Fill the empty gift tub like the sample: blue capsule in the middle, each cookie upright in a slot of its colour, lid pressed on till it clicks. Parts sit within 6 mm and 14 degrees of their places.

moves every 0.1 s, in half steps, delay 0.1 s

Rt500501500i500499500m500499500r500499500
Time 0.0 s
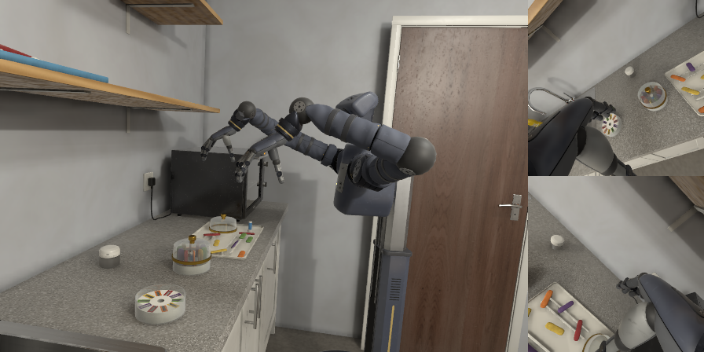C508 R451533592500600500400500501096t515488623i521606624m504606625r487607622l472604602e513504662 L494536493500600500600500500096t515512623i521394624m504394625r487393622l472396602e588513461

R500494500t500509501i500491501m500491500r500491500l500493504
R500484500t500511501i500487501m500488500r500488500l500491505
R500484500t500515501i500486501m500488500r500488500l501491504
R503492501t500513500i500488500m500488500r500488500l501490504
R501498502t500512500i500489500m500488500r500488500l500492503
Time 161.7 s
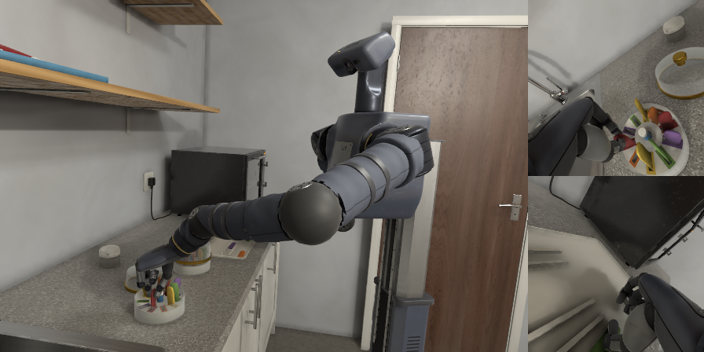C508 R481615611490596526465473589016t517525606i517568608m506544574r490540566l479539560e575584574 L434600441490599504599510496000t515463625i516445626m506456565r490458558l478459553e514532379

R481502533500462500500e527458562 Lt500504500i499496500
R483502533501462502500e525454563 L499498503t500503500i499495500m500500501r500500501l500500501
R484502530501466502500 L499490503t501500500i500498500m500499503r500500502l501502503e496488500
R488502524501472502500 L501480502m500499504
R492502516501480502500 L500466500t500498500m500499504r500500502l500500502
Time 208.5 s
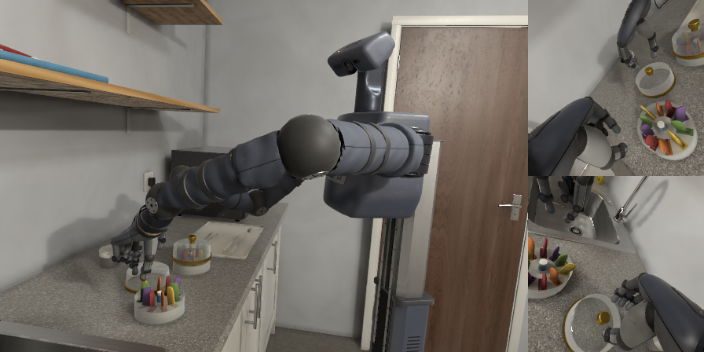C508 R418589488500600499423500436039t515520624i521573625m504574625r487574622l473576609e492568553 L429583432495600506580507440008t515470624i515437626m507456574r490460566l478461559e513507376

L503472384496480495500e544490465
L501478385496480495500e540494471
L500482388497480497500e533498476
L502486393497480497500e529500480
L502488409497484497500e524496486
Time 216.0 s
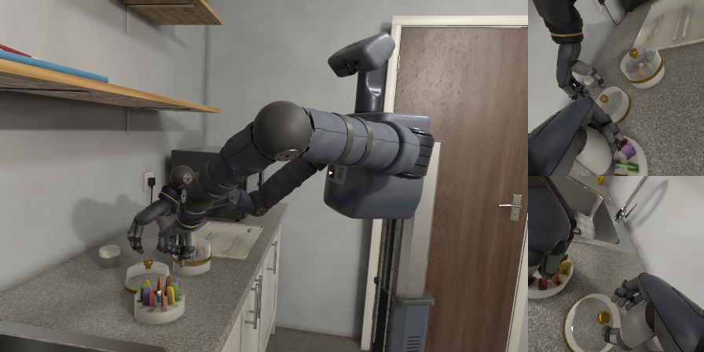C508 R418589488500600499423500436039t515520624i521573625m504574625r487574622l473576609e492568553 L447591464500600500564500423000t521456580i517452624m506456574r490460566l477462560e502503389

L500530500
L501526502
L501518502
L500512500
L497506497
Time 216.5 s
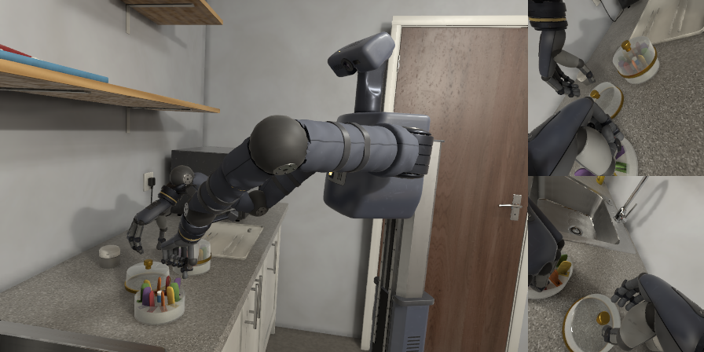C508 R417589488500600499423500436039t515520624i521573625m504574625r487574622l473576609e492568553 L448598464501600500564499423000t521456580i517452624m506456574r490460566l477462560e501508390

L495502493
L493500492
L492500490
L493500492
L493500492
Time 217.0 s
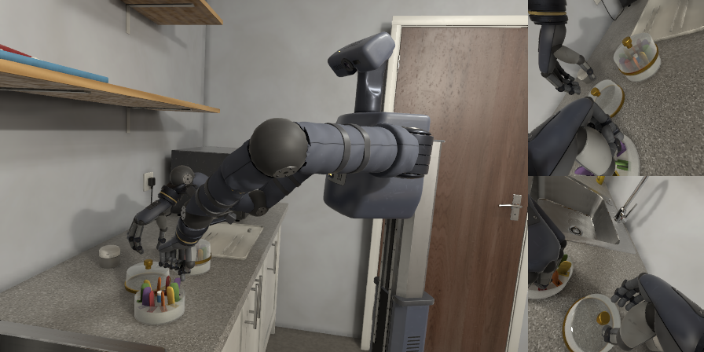C508 R418589488500600499423500436039t515520624i521573625m504574625r487574622l473576609e492568553 L446599463501600500564499423000t521456580i517452624m506456574r490460566l477462560e501509389

L493498494
hold
L500496500
L503492503
L503482503
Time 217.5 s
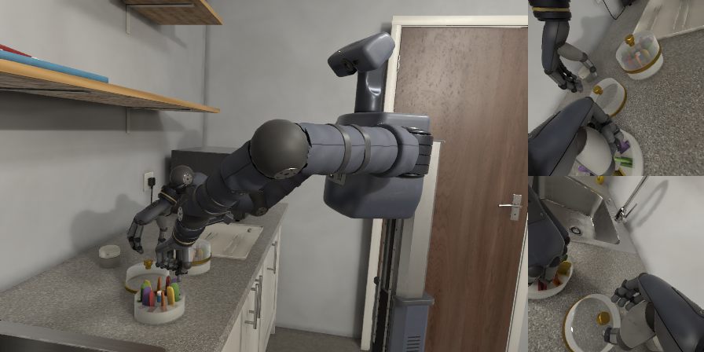C508 R417589488500600499423500436039t515520624i521573625m504574625r487574622l473576609e492568553 L445599461501600500564499423000t521456580i517452624m506456574r490460566l477462560e502509389

L503472503
L501460502e505470496
L501450497
L504442477500496500500
L504442451500490500500
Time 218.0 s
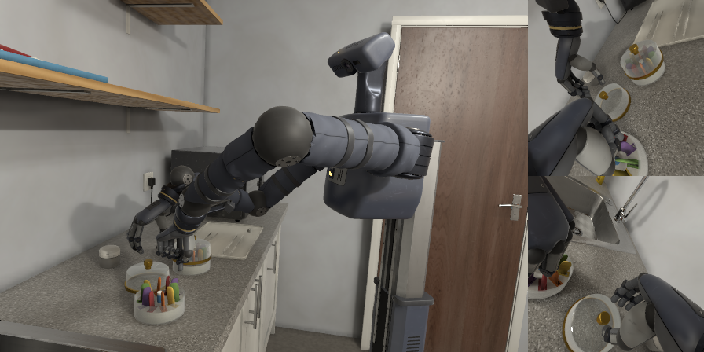C508 R417589488500600499423500436039t515520624i521573625m504574625r487574622l473576609e492568553 L445590462501600500564500423000t521456580i517452624m506456574r490460566l477462560e503503388

L508452419500488500500
L513462393500486500500e567482432
L512472381502484499500e573488434
L512478379500484500500
L514484380499486498500
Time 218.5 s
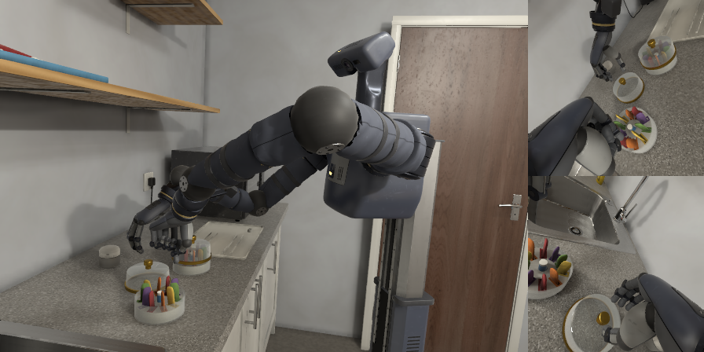C508 R418589488500600499423500436039t515520624i521573625m504574625r487574622l473576609e492568553 L448578439500600501573500431000t521456580i517452624m506456574r490460566l477462560e518497372

L512486381499486498500
L511492377499484498500e569510462
L512492379500484500500e565510468
L510494386500486500500e558516472
L510496397498488501500e548512481
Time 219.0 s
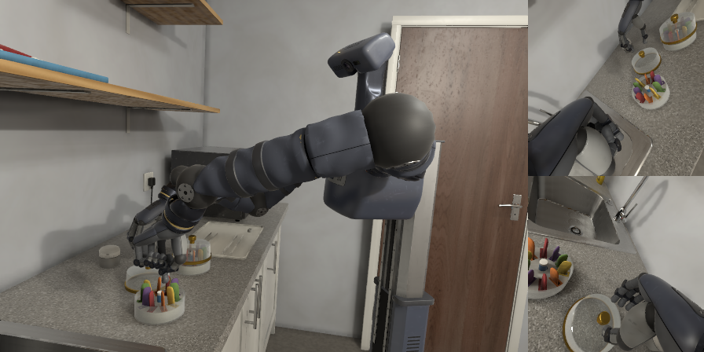C508 R418589488500600499423500436039t515520624i521573625m504574625r487574622l473576609e492568553 L451575406500600501582500442000t521456580i517452624m506456574r490460566l477462560e538501359

L509498416497490499500
L506498439499492498500
L503500469
hold
hold
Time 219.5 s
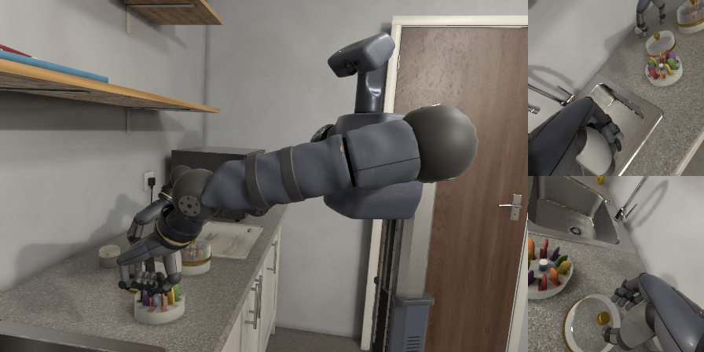C508 R418589488500600499423500436039t515520624i521573625m504574625r487574622l473576609e492568553 L453575386501600500586499449000t521456580i517452624m506456574r490460566l477462560e546504356

hold
R501514502
R501526502
R500532500502502499500
R500532500
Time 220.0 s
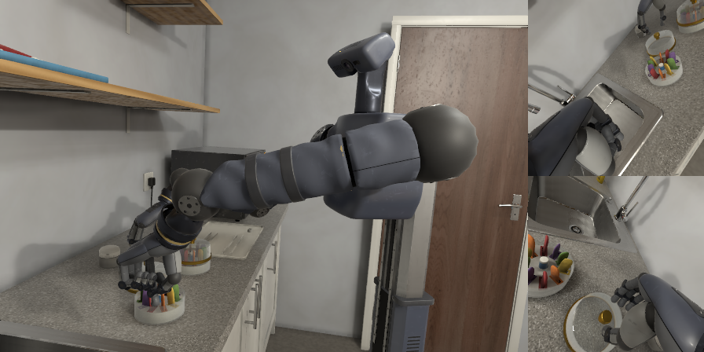C508 R418593488500600500423500436039t515520624i521573625m504574625r487574622l473576609e493569553 L453574386501600500586499449000t521456580i517452624m506456574r490460566l477462560e546504356

R500534500
R501534502
R500526500
R500518500
hold
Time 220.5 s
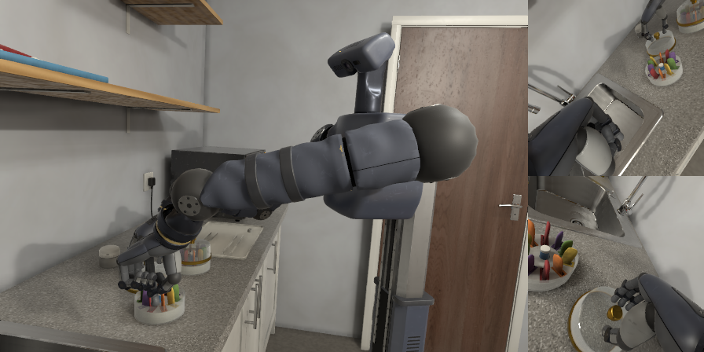C508 R418601488500600500423500436039t515520624i521573625m504574625r487574622l473576609e495571553 L453574386501600500586499449000t521456580i517452624m506456574r490460566l477462560e546504356

hold
Rt500504500i500496500m500496500r500495500l500496500
Rt500505500i500495500m500495500r500494500
R501500502t500505500i500495500m500495500r500494500l500496500
Rt500504500i500495500m500495500r500494500l500495500
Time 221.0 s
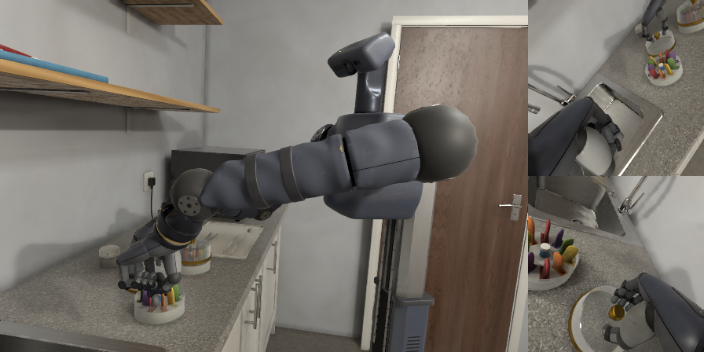C508 R418602488500600500423500436033t515523624i521570625m504571625r487570622l473573609e496571553 L453574386501600500586499449000t521456580i517452624m506456574r490460566l477462560e546504356

Rt500504500i500495500m500495500r500494500
Rt500504500i500495500m500495500r500494500l500495500
Rt500505500i500495500m500495500r500494500l500495500
Rt500505500i500495500m500495500r500494500l500495500
Rt500502500i500495500m500495500r500494500l500495500
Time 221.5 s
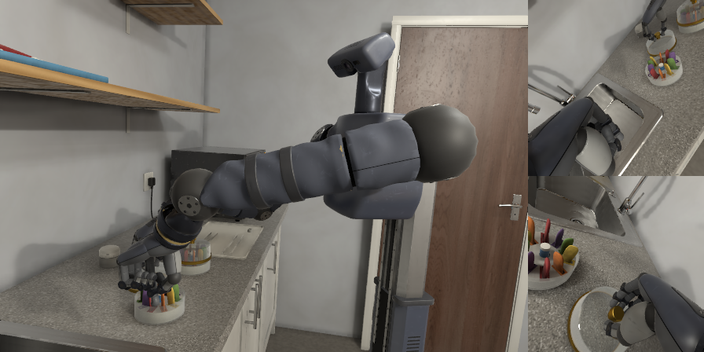C508 R418602488500600500423500436019t515529625i521562626m504563626r487560622l472566609e496571553 L453574386501600500586499449000t521456580i517452624m506456574r490460566l477462560e546504356

Rt500502499i500499499m500499499r500497499l500493500
R500500500t501513496i500495498m500497498l500495500
Rt502524492i499490496m500495497
R500498500t503529489i499486495m500492497
R500492500t502526490
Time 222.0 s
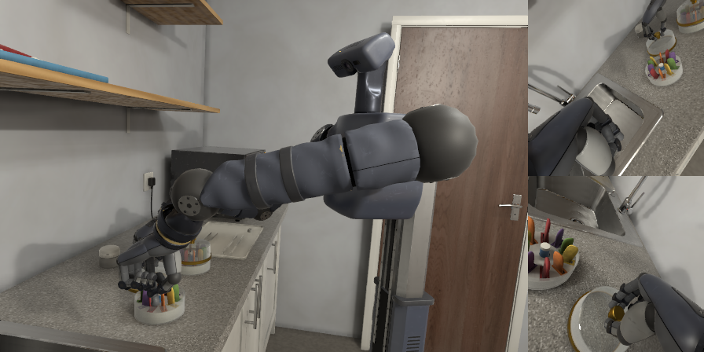C508 R418602488500600500423500436015t516532624i521561625m504562625r487556621l472559609e496571553 L453574386501600500586499449000t521456580i517452624m506456574r490460566l477462560e546504356

R500482500i499485495m501491497l500499500
R500466500t500517494i499488496m501493497
R500454500t500516494i499489496
R502442495
R508436488500498500500
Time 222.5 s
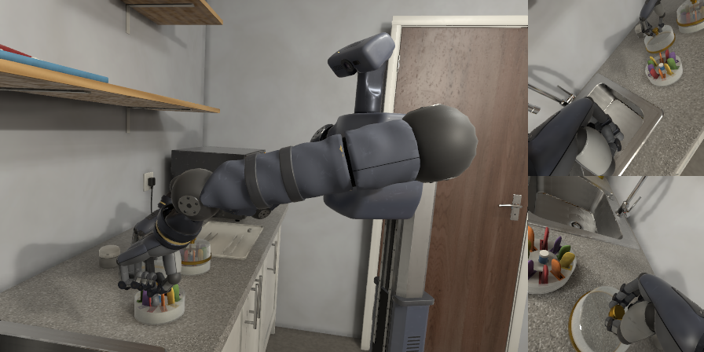C508 R417595488500600500423500436013t516533624i521560625m504562625r487556621l472558609e494570553 L453574386501600500586499449000t521456580i517452624m506456574r490460566l477462560e546504356

R517424467500496500500
R528418448500494500500e467462483
R538424429e460452486
R544438417500496500500t501519494e459446484
R548458411500494500500e466456470
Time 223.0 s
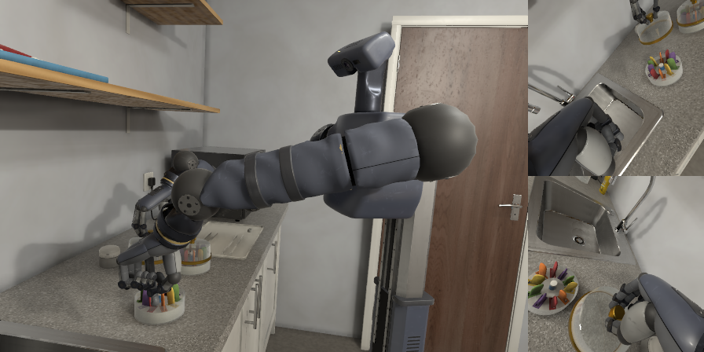C508 R423576478500600500425500434014t515533624i521560625m504562625r487556621l472558609e487561550 L453574386501600500586499449000t521456580i517452624m506456574r490460566l477462560e546503356

R550474409500494500500t501520493i500488496m501493498e482474451
R548500411499496498500t501521492i500487496
R542520423499496498500
R527538450500496500500m500492497
R513540478
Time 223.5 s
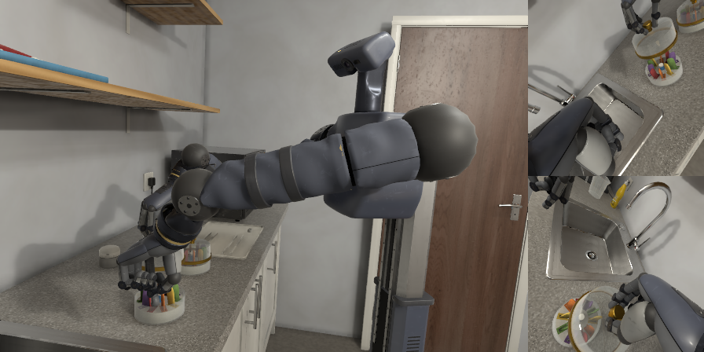C508 R436572454500600500428501431013t515533624i522560625m504562625r487556621l472558609e483556538 L453575386501600500586499449000t521456580i517452624m506456574r490460566l477462560e546503356

R504526494
hold
hold
hold
hold
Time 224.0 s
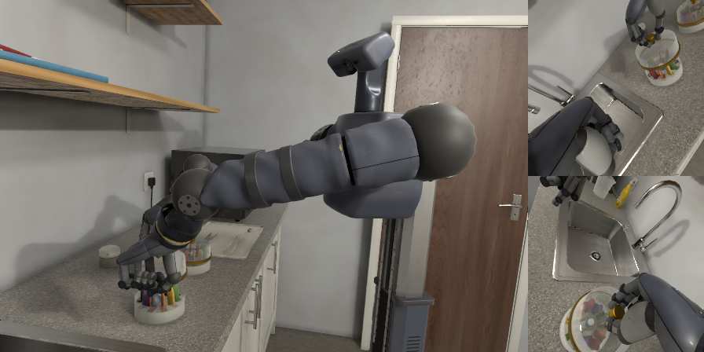C508 R437577451500600500428500430013t515533624i522560625m504562625r487556621l472558609e485558536 L453574386501600500586499449000t521456580i517452624m506456574r490460566l477462560e546503356

hold
R499516503497500499500
R499534503
R499542503495500498500
R499540503
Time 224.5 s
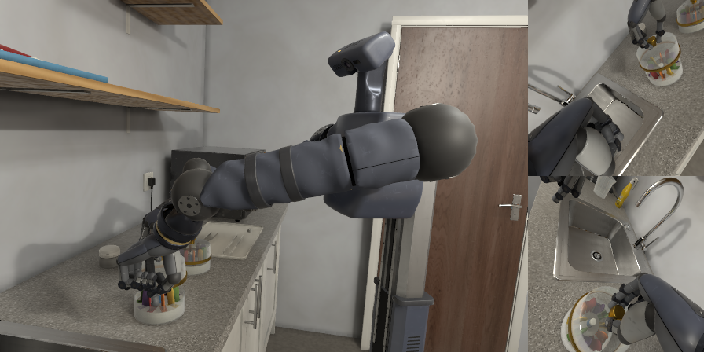C508 R437581451500600499428500430013t515533624i522560625m504562625r487556621l472558609e486560537 L453574386501600500586499449000t521456580i517452624m506456574r490460566l477462560e546503356

R499536503
R500530500498500501500
R500522500
R500516500
R503512501
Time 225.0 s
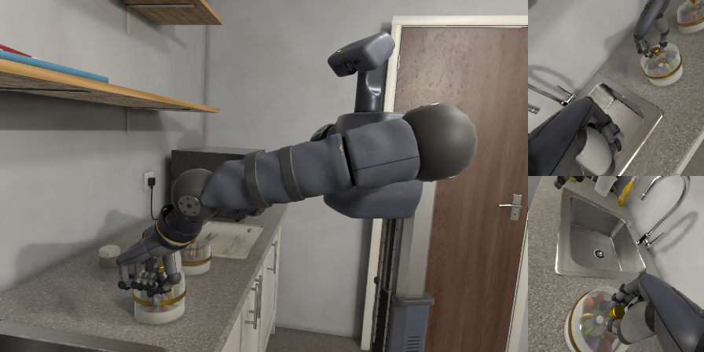C508 R437590451501600497429498430013t515533624i522560625m504562625r487556621l472558609e489564539 L453574386501600500586499449000t521456580i517452624m506456574r490460566l477462560e546503356

R502510499
R500512500
R500516500
R501522502t501522492i498486495m501491497
R501528502t502524491i498485494
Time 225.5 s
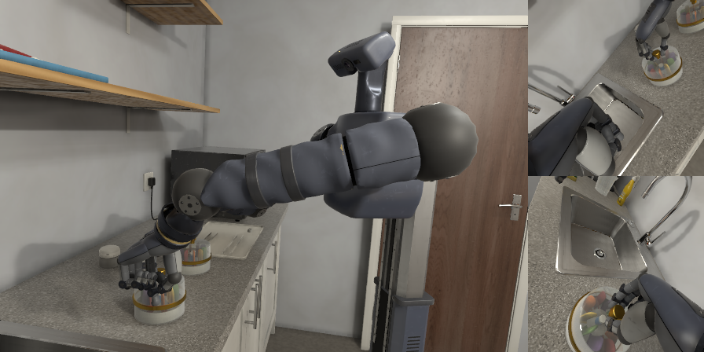C508 R437592451500600496429497430013t515533624i522560625m504562625r487556621l472558609e490565539 L453574386501600500586499449000t521456580i517452624m506456574r490460566l477462560e546503356

R501534502
R498538501t503526489m500492497 L495502498
R498538501
R499540503 L494504496500500500500
hold
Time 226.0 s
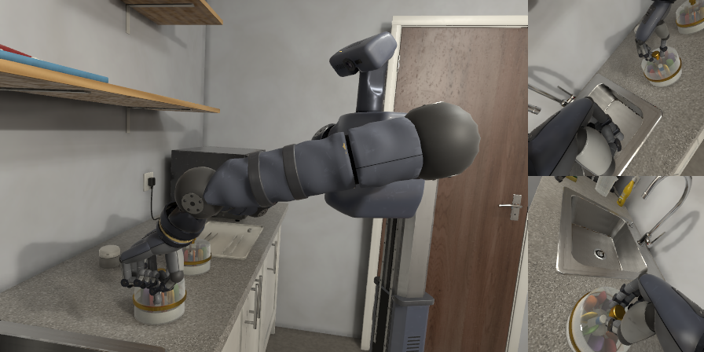C508 R437593451500600496429497430013t515533623i520560625m503562625r487556621l472558609e490565538 L454574387501600500586499449000t521456580i517452624m506456574r490460566l477462560e546503356

L492504497
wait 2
R497528503
R499516503
R499508503
R499502503t502519493i500489496m501494498
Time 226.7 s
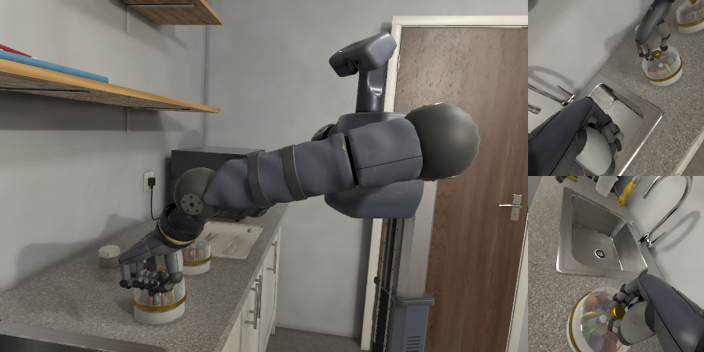C508 R437593451501600496429498430013t515533623i520560625m503562625r487556621l472558609e490565539 L453574386501600500586500449000t521456580i517452624m506456574r490460566l477462560e546503356

R499500503t501507498i500496499m500498499
Rt500499500i500501500m500501500r500501500l500501500
Rt500498500i500502500m500502500r500503500l500503500
Rt500497500i499503500m500503500r500504500l500504500
Rt499496500i499504500m500504500r500505500l500505500
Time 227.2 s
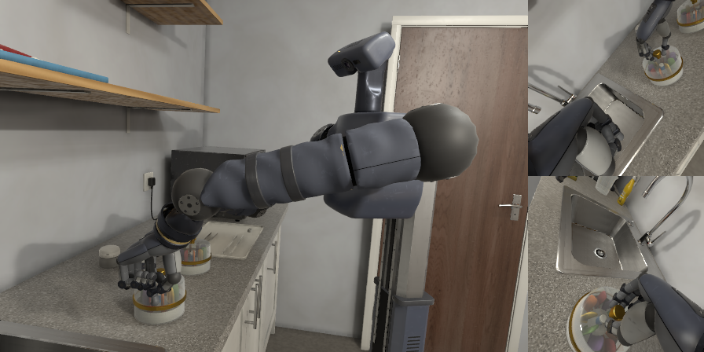C508 R437592451501600497429498430016t515532623i520562625m503564625r487558621l472559609e490565539 L453574386501600500586499449000t521456580i517452624m506456574r490460566l477462560e546503356

Rt499489500i500511500m500510500r500509500l500510500
Rt500487501i501513500m501512500r500510500l500509500
R500500500t500488501i501509500m501508500r500510500l501510500
Rt500492501i501502500m501501500l500507500
Ri500498500m500497500
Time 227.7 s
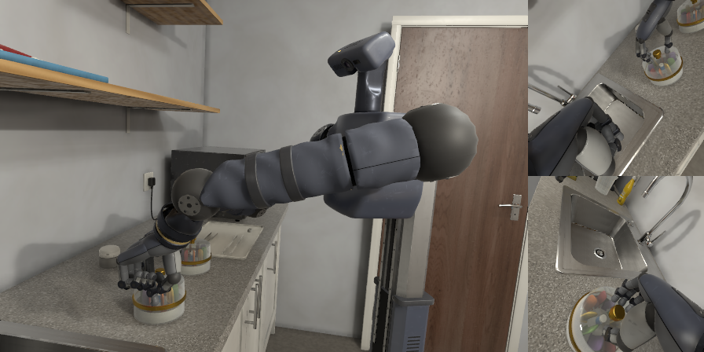C508 R437592451501600497429498430041t515519624i521575625m504576625r487571621l473572609e490565539 L453574386501600500586499449000t521456580i517452624m506456574r490460566l477462560e546503356

R501492502
R501480502
R500462500t500502500
R500450500t500505500
R502442510
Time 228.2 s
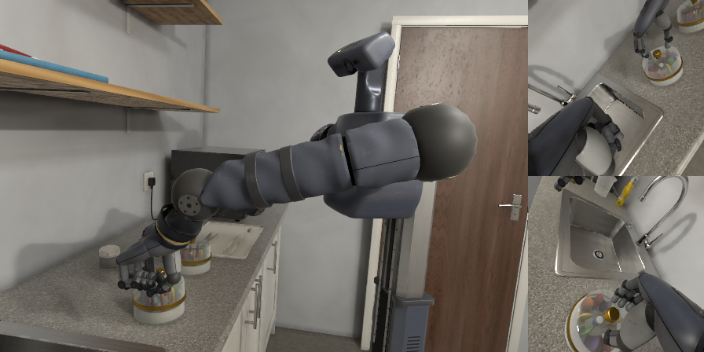C508 R437587451501600497429498430041t515517624i521573625m504573625r487573621l472575609e489564538 L453574386501600500586499449000t521456580i517452624m506456574r490460566l477462560e546503356

R505438524
R512436545
R517436562e485484547
R519442574
R521450578
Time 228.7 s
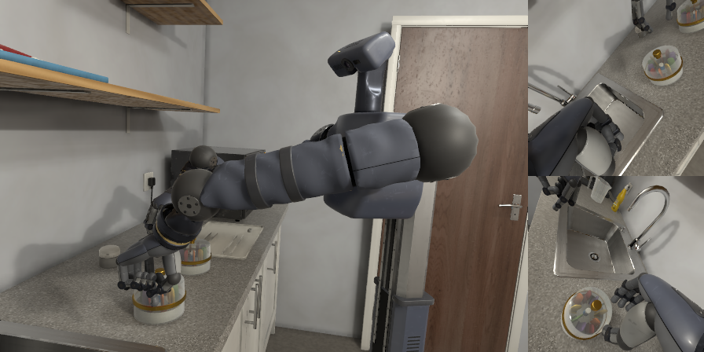C508 R440570462500600496429498430037t515521624i521573625m504573625r487573621l472575609e485560545 L453574386501600500586499449000t521456580i517452624m506456574r490460566l477462560e546503356

R521458573
R518468566
R514478550
R510486535
R505492517
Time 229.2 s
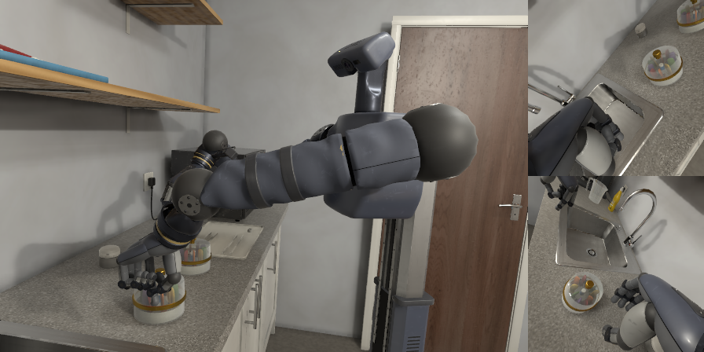C508 R445561479501600496429498430037t515521624i521573625m504572625r487573621l472575609e485558558 L453574386501600500586499449000t521456580i517452624m506456574r490460566l477462560e546503356

hold
hold
hold
hold
hold
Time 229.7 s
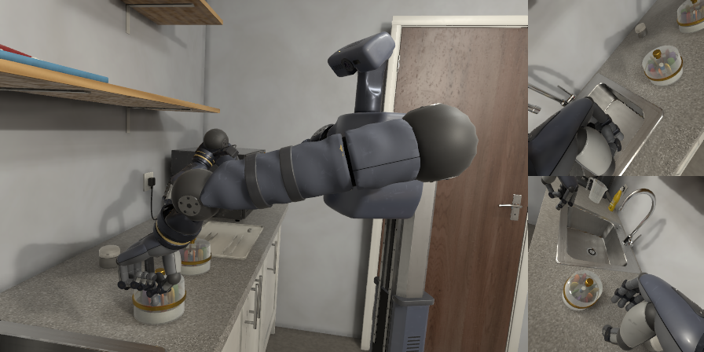C508 R445560480501600497429498430037t515521624i521573625m504572625r487573621l472575609e485558560 L453574386501600500586499449000t521456580i517452624m506456574r490460566l477462560e546503356

hold
hold
hold
hold
hold
